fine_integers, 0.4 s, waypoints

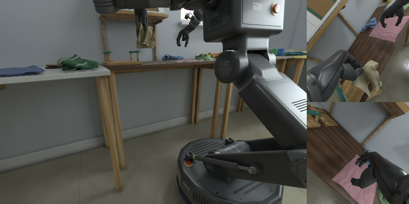R 499 -40 902, 14 3 -99, 97 21 14, 47, tips 15 16 124, 24 78 125, 6 78 125, -10 40 66, -21 39 60. L 460 269 1000, -1 0 -100, -88 48 1, 0, tips 16 -38 124, 22 -52 126, 5 -50 124, -13 -47 121, -27 -49 109. Base. Camera -452 625 848, 87 -38 -32, -41 -91 -3
49917,-3983,90234,19112,23771,1724,4701,1494,1580,12430,2409,7771,12537,617,7789,12543,-982,4015,6583,-2110,3897,5995,45997,26859,99954,16043,-26920,-20,0,1642,-3842,12389,2159,-5203,12594,463,-5022,12438,-1261,-4724,12129,-2713,-4857,10948,0,0,0

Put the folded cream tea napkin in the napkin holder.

49910,-4006,90243,19111,23766,1722,4687,1502,1562,12431,2406,7776,12534,614,7794,12539,-989,4032,6568,-2123,3944,5964,43182,39444,97508,22155,-22185,-53,0,1751,-5895,11574,1976,-3868,12033,482,-4574,12213,-1253,-4779,12208,-2703,-4854,10948,7,12,-1
